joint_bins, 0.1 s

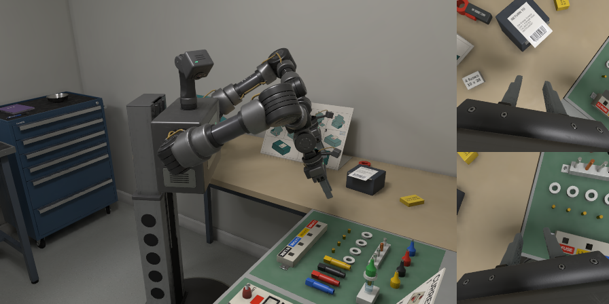R joints 122 14 -120 112 -62 -5 7, 567 -125 968, 43 -2 -90, -3 -100 0, 40. L joints 124 15 -111 111 -69 1 3, 563 109 1021, 43 -2 -90, -3 -100 0, 40. Torso joints 661. Base. Camera 424 -1380 1607, -15 92 -37, 99 15 -3

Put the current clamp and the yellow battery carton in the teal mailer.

128 128 128 128 128 128 128 92 128 128 128 128 128 128 128 94 128 138 128 128
